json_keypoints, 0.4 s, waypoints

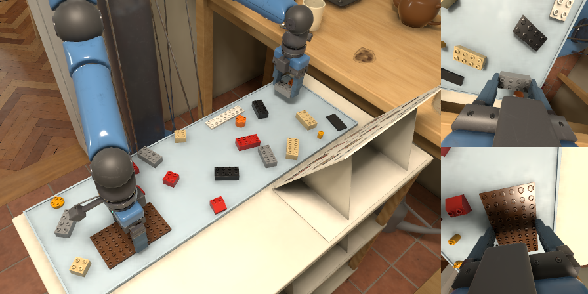R 509 -367 28, 0 0 -100, 100 -1 0, 89. L 388 249 67, 0 0 -100, -100 -6 0, 62. Base. Camera 974 -502 804, -51 44 -74, 63 78 3
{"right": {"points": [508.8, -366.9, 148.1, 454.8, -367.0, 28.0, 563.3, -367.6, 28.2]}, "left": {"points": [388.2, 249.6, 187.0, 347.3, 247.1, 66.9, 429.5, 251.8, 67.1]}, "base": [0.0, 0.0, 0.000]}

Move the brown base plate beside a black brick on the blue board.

{"right": {"points": [506.0, -357.7, 172.7, 456.8, -357.9, 52.6, 555.6, -358.4, 52.8]}, "left": {"points": [388.1, 249.5, 187.1, 352.0, 247.4, 67.0, 424.6, 251.5, 67.1]}, "base": [-0.1, -0.1, 0.000]}
